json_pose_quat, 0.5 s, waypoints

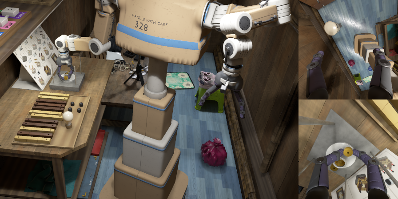R -20 -598 67, 0 0 -100, 82 -57 0, 18, tips 0 -18 145, 0 17 146. L 400 394 467, 0 0 -100, 0 -100 0, 126, tips 0 75 146, 0 -74 147. Base. Camera 1339 476 1113, -77 -29 -57, -40 91 7
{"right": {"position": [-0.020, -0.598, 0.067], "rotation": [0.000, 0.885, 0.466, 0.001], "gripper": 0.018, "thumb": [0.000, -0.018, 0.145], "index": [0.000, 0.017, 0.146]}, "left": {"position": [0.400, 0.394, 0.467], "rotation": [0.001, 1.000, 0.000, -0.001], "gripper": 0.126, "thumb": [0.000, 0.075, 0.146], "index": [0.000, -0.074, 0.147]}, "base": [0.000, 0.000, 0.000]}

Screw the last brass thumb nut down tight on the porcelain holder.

{"right": {"position": [-0.017, -0.598, 0.066], "rotation": [0.000, 0.885, 0.465, 0.003], "gripper": 0.002, "thumb": [0.000, -0.006, 0.141], "index": [0.000, -0.002, 0.139]}, "left": {"position": [0.400, 0.393, 0.467]}}
